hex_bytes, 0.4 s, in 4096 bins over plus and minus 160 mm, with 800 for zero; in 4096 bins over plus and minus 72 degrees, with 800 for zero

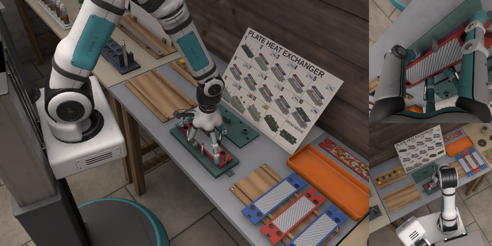R 87 842 754, 0 100 0, 80 0 61, 62, tips 0 -40 147, 104 -34 137, 22 32 147, -22 32 147, -102 -34 138. Base. Camera 886, 1 71 70, 100 -2 0

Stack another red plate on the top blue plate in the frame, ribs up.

8008008008008008008DF8007D98008167FA7F481E82B8027DB832802800800800800800800
